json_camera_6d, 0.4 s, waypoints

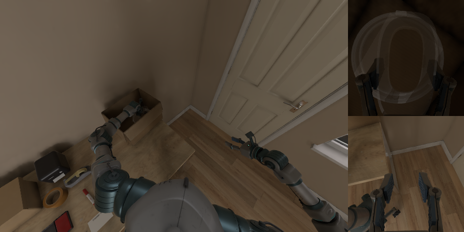R 337 151 686, -42 -17 89, 84 -43 32, 44. L -284 -18 1079, 5 25 97, 99 11 -8, 73. Base. Head 17 54. Camera 1823, 0 -59 -81
{"right": {"position": [0.337, 0.151, 0.686], "rotation": [-0.331, -0.886, -0.324, 0.845, -0.431, 0.317], "gripper": 0.044}, "left": {"position": [-0.284, -0.018, 1.079], "rotation": [0.131, -0.962, 0.241, 0.990, 0.114, -0.082], "gripper": 0.073}, "base": [0.000, 0.000, 0.000], "head": [0.305, 0.937]}

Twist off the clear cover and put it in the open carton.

{"right": {"position": [0.337, 0.151, 0.687], "rotation": [-0.333, -0.887, -0.321, 0.842, -0.433, 0.322], "gripper": 0.044}, "left": {"position": [-0.283, -0.015, 1.083], "rotation": [0.143, -0.961, 0.238, 0.989, 0.127, -0.081], "gripper": 0.064}, "base": [0.000, 0.000, 0.000], "head": [0.303, 0.937]}
